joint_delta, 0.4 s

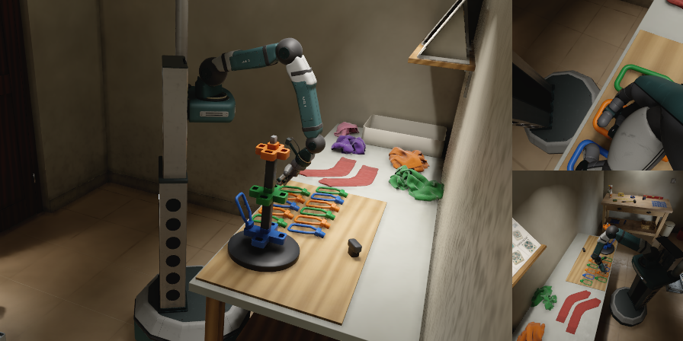R joints 37 63 99 47 -85, 308 -229 930, -71 -22 -67, 30 77 -56, 14, tips 17 26 106, 17 68 108, 6 44 74. Torso joints 848. Base. Camera -153 -1931 1727, 20 90 -39, 98 -18 7

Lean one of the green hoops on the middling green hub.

R424525495533241501t500499501i500500500m500500500 B500500500
